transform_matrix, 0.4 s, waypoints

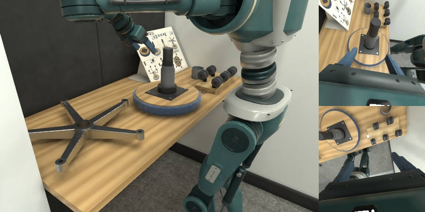R 295 -284 436, 0 0 -100, 0 -100 0, 110. L 403 114 288, -1 -71 -70, -100 2 0, 82. Base. Camera -256 795 507, 58 -68 -45, -76 -65 1
right matrix: 1.000 0.000 0.001 0.295 0.000 -1.000 0.000 -0.284 0.001 0.000 -1.000 0.436; gripper: 0.110
left matrix: -0.015 -1.000 -0.014 0.403 -0.699 0.020 -0.714 0.114 0.715 -0.001 -0.700 0.288; gripper: 0.082
base: 0.000 0.000 0.000

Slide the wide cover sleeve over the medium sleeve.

right matrix: 1.000 0.000 0.000 0.295 0.000 -1.000 0.000 -0.284 0.000 0.000 -1.000 0.436
left matrix: -0.015 -1.000 -0.015 0.403 -0.699 0.021 -0.714 0.114 0.715 0.000 -0.700 0.288
base: -0.002 0.010 0.166
